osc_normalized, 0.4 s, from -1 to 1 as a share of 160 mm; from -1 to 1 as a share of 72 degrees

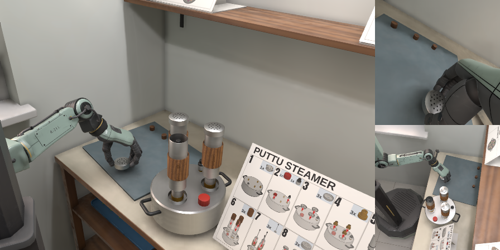R 334 -380 54, 0 0 -100, -2 -100 0, 50, tips 20 21 148, 27 90 150, 5 90 150, -16 86 145. Base. Camera -641 -213 752, 80 -35 -49, -38 -92 3

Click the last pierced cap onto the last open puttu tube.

[-0.041, -0.017, 0.611, -0.002, -0.002, -0.002, 0.41, 0.009, 0.079, -0.031, -0.004, -0.069, -0.022, 0.001, -0.050, -0.013, 0.000, -0.023, 0.000, 0.000, 0.000, 0.000]
